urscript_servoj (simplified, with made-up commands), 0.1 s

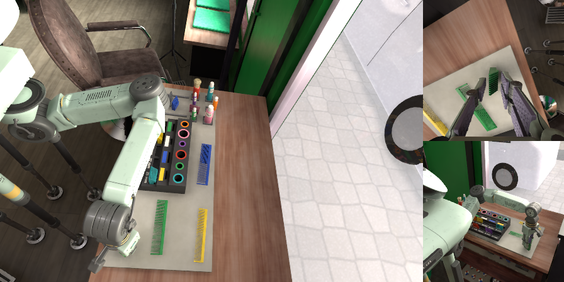R joints -14 108 82 110 71 91 18, 551 -311 62, 0 0 -100, -90 43 0, 29. Torso joints 609. Base. Camera 683 -438 798, 11 57 -81, 99 4 16
servoj([-0.2486, 1.8815, 1.4386, 1.9284, 1.2318, 1.5809, 0.3103])
rq_move(193)
set_torso([0.609])
set_base([0.000, 0.000, 0.0000])

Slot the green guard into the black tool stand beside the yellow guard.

servoj([-0.2480, 1.8733, 1.4499, 1.9377, 1.2438, 1.5694, 0.3047])
set_base([0.000, 0.000, 0.0001])
